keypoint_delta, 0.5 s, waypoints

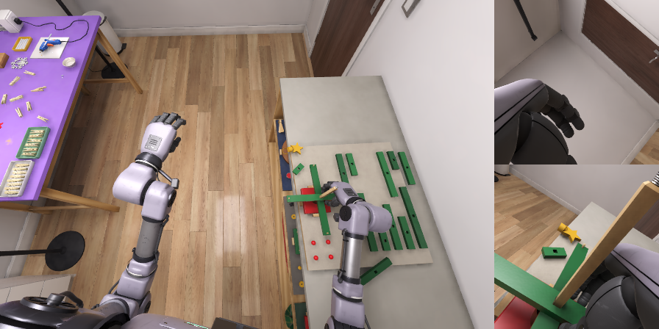R 317 777 165, -14 99 0, -6 -1 100, 28, tips 15 25 124, 22 68 125, 5 68 126, -12 43 56, -28 40 51. L -214 537 322, 8 72 69, -29 67 -68, 42, tips 15 -18 124, 23 -76 125, 5 -75 125, -13 -76 122, -34 -76 109. Base. Head 13 69. Camera 882, 0 93 36, 100 0 0

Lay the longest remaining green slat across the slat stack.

R504492500500500492499500508t500496500i500503500m500505499r500498510l500497508 L500500500501497503499504497t500500500i500500500m500501500r500500500l500500500 B500500500
